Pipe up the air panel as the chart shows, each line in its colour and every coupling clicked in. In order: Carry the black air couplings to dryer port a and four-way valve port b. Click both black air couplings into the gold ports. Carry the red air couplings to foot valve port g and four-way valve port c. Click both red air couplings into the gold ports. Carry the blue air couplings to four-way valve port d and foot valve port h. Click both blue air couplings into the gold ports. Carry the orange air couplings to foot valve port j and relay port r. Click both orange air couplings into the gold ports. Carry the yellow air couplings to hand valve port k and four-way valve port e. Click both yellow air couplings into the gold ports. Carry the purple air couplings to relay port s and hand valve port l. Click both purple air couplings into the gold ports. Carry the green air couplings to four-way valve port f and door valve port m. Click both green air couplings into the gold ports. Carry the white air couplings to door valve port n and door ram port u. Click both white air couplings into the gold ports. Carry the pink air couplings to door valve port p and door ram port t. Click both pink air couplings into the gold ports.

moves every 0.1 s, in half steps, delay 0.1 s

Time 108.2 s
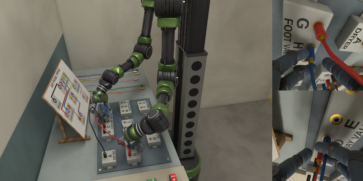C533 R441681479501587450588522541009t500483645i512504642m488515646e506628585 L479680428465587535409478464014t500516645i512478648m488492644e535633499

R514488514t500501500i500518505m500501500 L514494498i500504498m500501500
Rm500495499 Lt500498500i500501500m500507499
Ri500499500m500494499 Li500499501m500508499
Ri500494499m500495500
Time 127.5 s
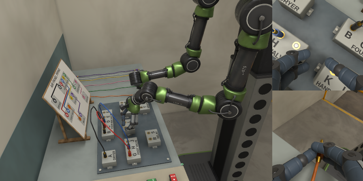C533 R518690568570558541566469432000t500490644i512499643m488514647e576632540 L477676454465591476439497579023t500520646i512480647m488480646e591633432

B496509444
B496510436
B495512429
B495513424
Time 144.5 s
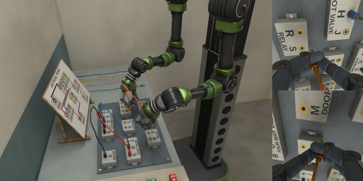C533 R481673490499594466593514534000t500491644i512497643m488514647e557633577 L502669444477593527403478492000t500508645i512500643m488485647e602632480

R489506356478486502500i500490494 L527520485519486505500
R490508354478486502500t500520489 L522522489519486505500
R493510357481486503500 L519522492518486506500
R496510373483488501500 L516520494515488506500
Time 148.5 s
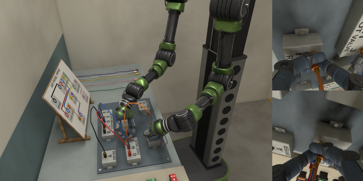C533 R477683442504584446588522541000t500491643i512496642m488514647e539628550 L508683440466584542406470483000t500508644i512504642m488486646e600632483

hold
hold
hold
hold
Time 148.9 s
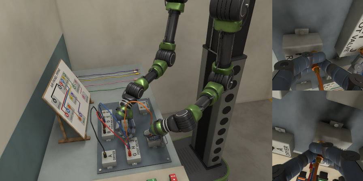C533 R477683442504584446588522541000t500491643i512496642m488514647e539628550 L508683440466584542406470483000t500508644i512504642m488486646e600632483

hold
R501504502t500510496i500496498m500486495 L500502503t500489495i500504497m500514494
R501500502t500499500i500499500m500499500 L500498503t500499500i500501500m500501500
R501498502503498500500t500499500i500501500m500501500 L500496503499496496500t500502500i500498500m500499500
R501494502504498502500t500498500i500503500m500503500 L500494503501492494500t500503500i500497500m500498500
R504484499507496505500t500497500i500504500m500504500 L502484506499488490500t500503500i500496500m500497500
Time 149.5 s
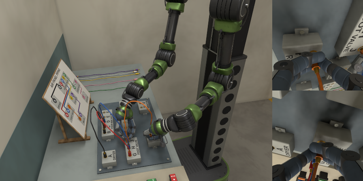C533 R477683442504584446588522541000t500489644i512496642m488515647e539628550 L508683440466584542406471482000t500509645i512502642m488484647e601632483

R507476496507494505500t500496500i500512501m500504499 L503476510499484490500t500506500i500488502m500495500
R507476496t500495500i500515503 L505476512499486490500t500506500i500486503
R507486499504496502500t500496501i500515504m500499500 Lt500505501i500487504m500499500
Rt500497501i500510503 Li500491503m500503500
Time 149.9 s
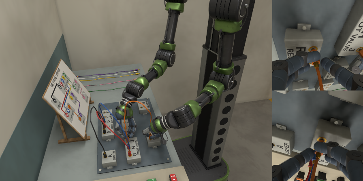C533 R478681442504586449587523544010t500485644i512506643m488519646e539627549 L508681440468586540406476475011t500515645i512493644m488480647e603631484

Ri500506502 L501498502i500494502
Rm500499500 Lt500501500
R501498502
hold
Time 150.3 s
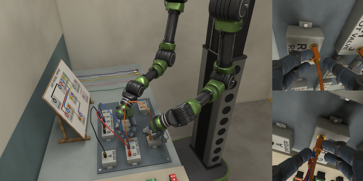C533 R478680442504587450586522545016t500483645i512516646m488517647e539627549 L508680441468586539406477474017t500518646i512484646m488482647e603631484

hold
hold
hold
hold
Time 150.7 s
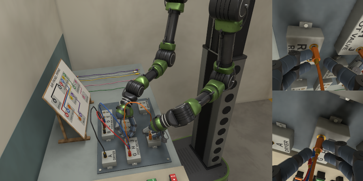C533 R478680442504587450586522545017t500483645i512516646m488517647e539627549 L508680441468586539406477474018t500518645i512484647m488482647e603631485

hold
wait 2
R497498503t500504501i500496501m500494500 L498498501t500495500i500505500m500506500
R494498502
Rt500504500i500495500 Lt500495500i500505500m500506500
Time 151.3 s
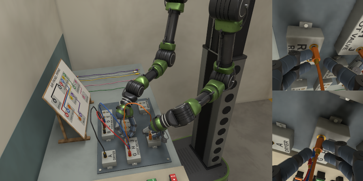C533 R478680442504587450586522545016t500483645i512516647m488516647e539627549 L508680441468586539406477474017t500517645i512484647m488483647e603631484

Rt500506500i500494500m500494500 Lt500495500i500505500m500506500
Rt500506500i500494500m500494500 Lt500495500i500505500m500506500
R500500503i500494500m500494500 L500500500t500495500i500501500m500506500
R498502501t500503499i500498499m500497499 L497502500t500495500i500499500m500505500
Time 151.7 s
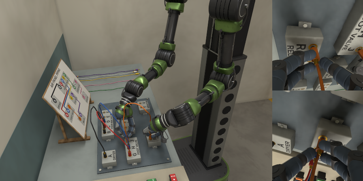C533 R477680442504587450586522545003t500490646i512510647m488510647e538627549 L508680441468586539406478474004t500511646i512490647m488491647e603631484

R496508501t500514494i500488495m500488495 L496508498t500490495i500509496m500509496
R493514498t500525485i500479489m500479489 L493512498t500482490i500516493m500516492
R492518499t500533478i500472484m500472484 L493518495t500478487i500520491m500519490
R490522498t500531479 L491522495t500476486i500522490m500521489
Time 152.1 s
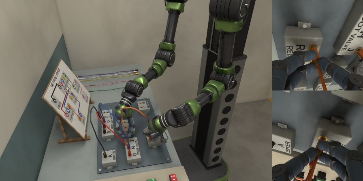C533 R477680442504586450586522545000t500492645i512508647m488509647e538627549 L507680440468586539406477474000t500509645i512490646m488492647e603631484

R490526501t500526482i500481489 L491526495t500474484i500524488m500524487
R490530503 L489528496t500472482i500527487m500526486
R492532506 L489526496t500471481i500527486m500527484
R494536505 L489528496
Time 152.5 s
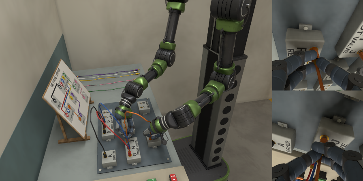C533 R477681441504586448586523545000t500498642i512499643m488509647e537626547 L508682440469586540406478474000t500507644i512491646m488492647e602631483

R494538505 L489530496
R494538502 L487532497
R494530502 L485530497
R492528506 L483530496
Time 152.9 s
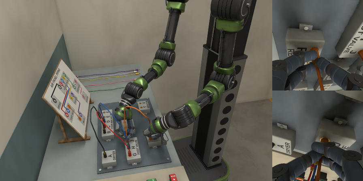C533 R476682440504585448586523545000t500498641i512499643m488507646e537626547 L508682440469586540406478474000t500506644i512491645m488492647e601632482

R492528509 L484530493
R495526512 L488530492
R496526514 L492528494
R499526511 L493528495
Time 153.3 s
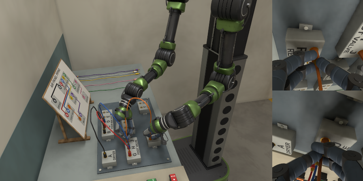C533 R476682440504585448586523545000t500499641i512499643m488506645e536626547 L508682440469586541406479474000t500506644i512491645m488492647e601632482

R501526510506500501500 L492528496
R498526510 L489528496
R495526509
L488528495
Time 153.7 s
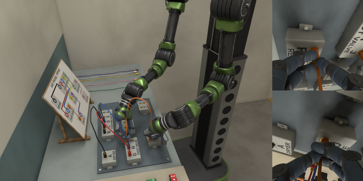C533 R476682440503585448586524544000t500499641i512498643m488506645e537626547 L508682440469586541406479474000t500506644i512491645m488492647e601632482

hold
hold
R499510506t500519488i500487492m500479489 L494512499t500475484i500523490m500524487
R503496503t500505496i500500498m500492495 L501496502t500489493i500511495m500511493
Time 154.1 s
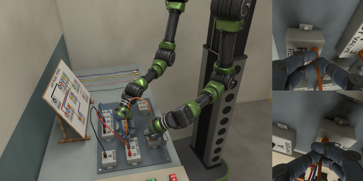C533 R476682440503585448586524544000t500499641i512498643m488506645e537626547 L508682440469586541406479474000t500506644i512491645m488492647e601632482

R504492502t500488503i500515503m500508500 L503494503t500507500i500496500m500495498
R505492503t500481504i500520503m500514501 Lt500514501i500490501m500489499
R507494505t500479505i500519504m500514501 L503492503t500515502i500489502m500487500
R511496507t500488503i500520504m500512501 Li500490502m500489501
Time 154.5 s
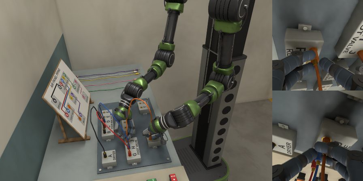C533 R476681440503586450587523545005t500487644i512505643m488513646e537627547 L507682440469587540406478474011t500515644i512486646m488486646e603632484

R515498508t500496501i500520505m500510501 Lt500504501i500496501m500496501
R514498507i500520505 L505496503t500500501
R507492512t500501500i500511503m500499500 L510492494t500499500i500501500m500502500
R501484523i500498500m500496500 L514484483
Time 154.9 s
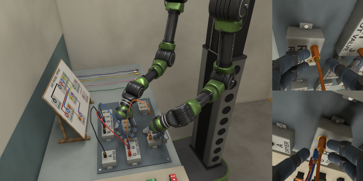C533 R478681441503587450586523545028t500479646i512525647m488524647e538627548 L508680441468586539406477474025t500521646i512480647m488480647e603631484

R497474547502500499500i500494499 L519466466497502500500
R498468567504502499500i500493499 L515446456494504499500
R500474581514504498500 L488424455484510503500
R503486588526508497500 L457406461473518505500
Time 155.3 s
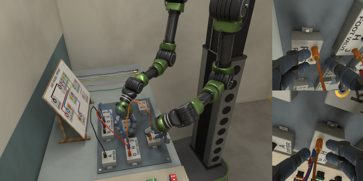C533 R477678446503587451587522545024t500480646i512521647m488520647e540629552 L510676436469587538406477475023t500520645i512481647m488481647e602631484

R505498590535510495500 L429396474464524507500
R505506590540512492500 L413390487460528508500
R505510590542512494500 L406392500459530511500
R506510591542512494500 L405394511461532512500
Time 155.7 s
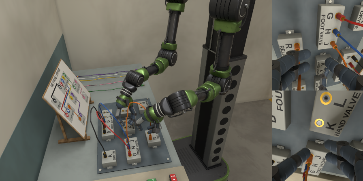C533 R478677462504594467590511543023t500480646i512519647m488520647e543630557 L500659430470592525405471493023t500520645i512481647m488481647e596633477

R507508593542512494500 L405398520461532512500
R509506592542512494500 L405404527461532512500
R509506589542512494500 L405410530459530513500
R508508587540512492500 L404418531460530515500
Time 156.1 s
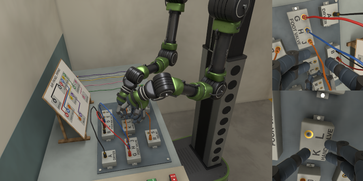C533 R479678477506599489592499538023t500480646i512519647m488520647e544630559 L484643432467594510407466516023t500520645i512481647m488481647e586633468

R508508584540512492500 L402424532460528515500
R507508583539512494500 L399430532460526515500
R506506573535510495500 L408440530463522512500
R505504559527508495500 L424450524468518511500
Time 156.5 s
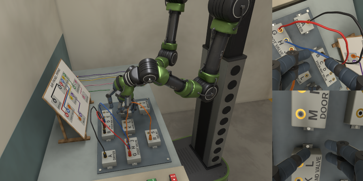C533 R480680489509599508594489532023t500480646i512519647m488520647e544631559 L470633436461592496413465535023t500520645i512481647m488481647e574632464

R504502539517506496500 L452468517
L475482511488506505500
R502500509504502499500
hold
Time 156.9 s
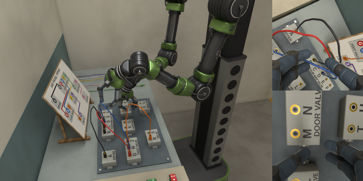C533 R480680497512597519595483526023t500480646i512519647m488520647e543630559 L460626439457589486418467547023t500520645i512481647m488481647e567630463

hold
hold
L501500502
hold
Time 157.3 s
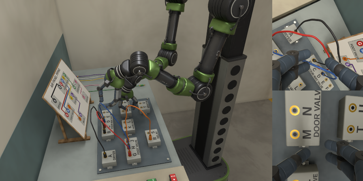C533 R480680497512597520595483526023t500480646i512519647m488520647e543630559 L459626439456589486418467547023t500520645i512481647m488481647e566630463

hold
R500500500
hold
hold
hold
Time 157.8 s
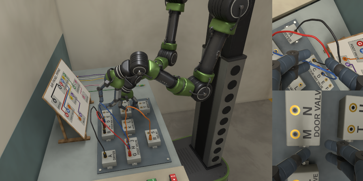C533 R480680497512597520595483526023t500480646i512519647m488520647e543630558 L459626439456589486418467547023t500520645i512481647m488481647e566630463

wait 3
B502500495
B505499486
R501498502 B509499475
B513499465
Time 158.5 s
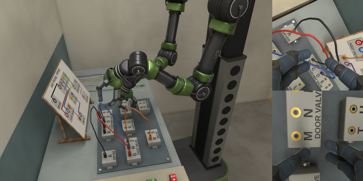C533 R479680499512597520596483524023t500480646i512519647m488520647e543630559 L458626441456589487419467549023t500520645i512481647m488481647e564630463

B517499455
B520498446
B522497438
B524496432
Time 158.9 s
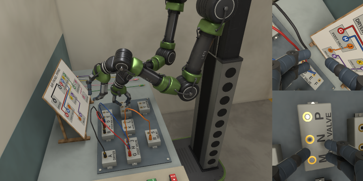C533 R469680511515597518598483512023t500480646i512519647m488520647e540630564 L441626457455589493426467558023t500520645i512481647m488481647e550630466

B527496426
B528496422
B529496418
B530496417
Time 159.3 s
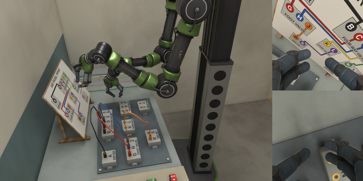C533 R457680536518597515598483491023t500480646i512519647m488520647e538630573 L418626489454589502440467573023t500520645i512481647m488481647e527630475

B530496416
B529496417
B528496420
B528496424
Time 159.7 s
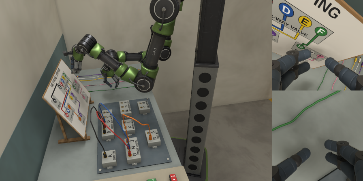C533 R450680567521597510593483468023t500480646i512519647m488520647e537630583 L401626531456589513459467585023t500520645i512481647m488481647e503630490

B526496429
B523497435
B520498443
B517498452
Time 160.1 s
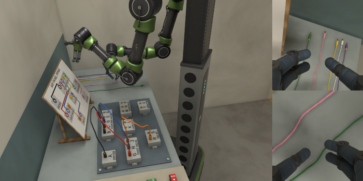C533 R451680595523597505584483449023t500480646i512519647m488520647e539630592 L394626569460589522477467592023t500520645i512481647m488481647e486630509

B514499461
B511499470
L503498497 B507500481
B503500491
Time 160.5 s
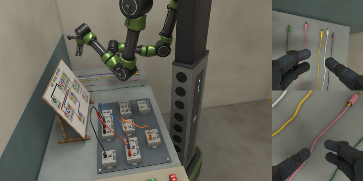C533 R453680610523597502578483439023t500480646i512519647m488520647e541630597 L395626592463589527489467594023t500520645i512481647m488481647e478630520

hold
hold
hold
hold
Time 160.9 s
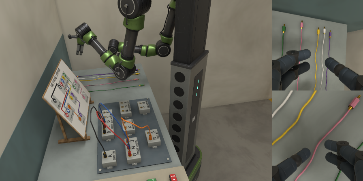C533 R454680612523597502577483438023t500480646i512519647m488520647e541630597 L395626594463589527490467594023t500520645i512481647m488481647e477630522

hold
R515500508502502493500 L488520510494502505500
R530502517507504486500 L473542517489506512500
R549504527510508478500 L453570531480510519500
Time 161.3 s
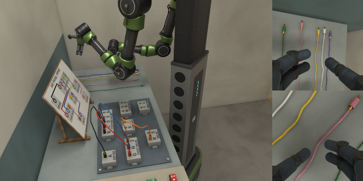C533 R454680612524597502577483438023t500480646i512519647m488520647e541630597 L394627594463589527490468594023t500520645i512481647m488481647e477630522

R561506535513510471500 L438588541475514526500
R567506540514512467500 L430602551472516529500
R569506542515512464500 L428608555470518533500
R570506543516512463500 L428608555470518533500
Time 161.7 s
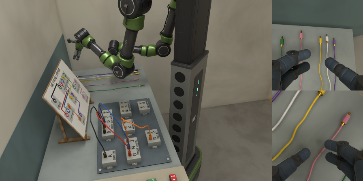C533 R463681617537593506571476433023t500480646i512519647m488520647e541630598 L385639600454587519500479598023t500520645i512481647m488481647e475629525

R570506543516512463500 L431606552469518534500
R569506542516512463500 L436604551469518534500
R567506540516514463500 L442602546467518535500
R567506540516514463500 L448598544467518535500
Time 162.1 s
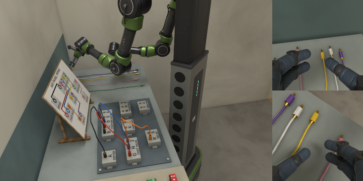C533 R473682623553584510562470427023t500480646i512519647m488520647e540630598 L375655607442581510510494599023t500520645i512481647m488481647e470626531

R567506540515512464500 L454594538467516535500
R567506540515512464500 L461588535467516535500
R565504537515512464500 L469582528467514535500
R558504532511510467500 L480568522472514532500
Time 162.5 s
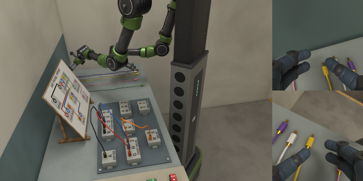C533 R485683631571569512548465420023t500480646i512519647m488520647e539630599 L365672615427568501519518597023t500520645i512481647m488481647e465622538

R549502527511510473500 L489554517478512526500
R535502520507506481500 L495536512484510518500
R524500514505504488500 L499524508490506513500
L501510504494504508500
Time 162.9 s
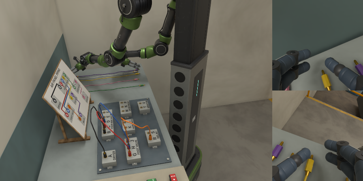C533 R493683636582556512538463415023t500480646i512519647m488520647e538630600 L361682618417556498521535591023t500520645i512481647m488481647e462618544

hold
L502498499
hold
hold
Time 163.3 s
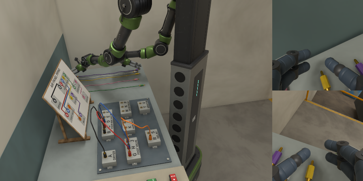C533 R495683637584553512536462415023t500480646i512519647m488520647e538630601 L361683619415553498521538590023t500520645i512481647m488481647e461617545

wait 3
L502496496
hold
hold
L502498499
hold
hold
R495506497 L510504499
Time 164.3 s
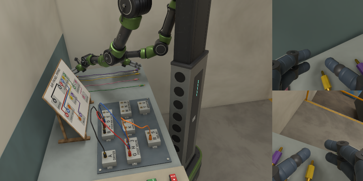C533 R495683637584553512536462415023t500480646i512519647m488520647e538630601 L361683618415553498521538590023t500520645i512481647m488481647e461618545

R485512494502500499500 L520510499501502502500
R478524492 L530522498501506502500
R474534491 L534534497
R479544494 L529544497500506500500
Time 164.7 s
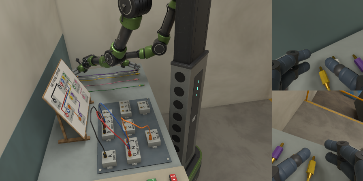C533 R492686636584553512536463414023t500480646i512519647m488520647e535629601 L364686618415553499523538590023t500520645i512481647m488481647e463618544

R488550495500498500500 L520548499
R495546497 L510546499
R500540497 L506540501
R500530500 L503528500
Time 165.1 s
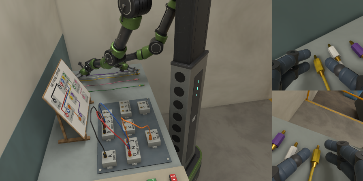C533 R490693635584552513536463415023t500480646i512519647m488520647e530627601 L366693618415553501524538589023t500520645i512481647m488481647e463618545

R502520499 L503520497
hold
R503510497
Rt500497501
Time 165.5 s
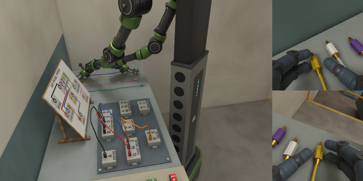C533 R490696636584552513536463414020t500482645i512519647m488520647e528626602 L366695619415552501524537590021t500518645i512481647m488481647e460616548

Rt500496502 Lt500503502
Rt500495502 Lt500504502
Rt500494502 L503508495
Rt500502502i500494500m500495500 Lt500497501i500506500m500506500
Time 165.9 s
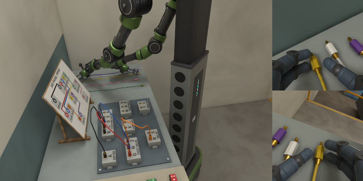C533 R490696636584552514536464414019t500483644i512519647m488520647e527626602 L367695619415552502524537590020t500518645i512481647m488481647e460616548

Rt500502501
Rt500503501i500494500m500494500 L502508493499500498500t500496501i500506500
Rt500503501i500494500m500494500 Lt500496501i500506500m500506500
Rt500500501i500494500m500499500 Lt500501501i500506500m500501500
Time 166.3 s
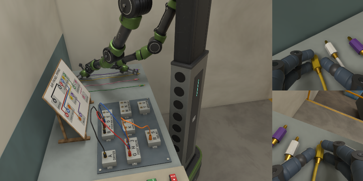C533 R489696636584552513536463414009t500488644i512514647m488515647e527626602 L367696619415552502524537590010t500513645i512486647m488485647e460616548

Rt500497501i500494500 Lt500502500i500506499m500501499
Ri500494500 Li500506500
Rt500503499i500496498m500494498 Lt500495498i500504498m500506498
Rt500513495i500490495m500486495 Lt500485494i500510495m500514495
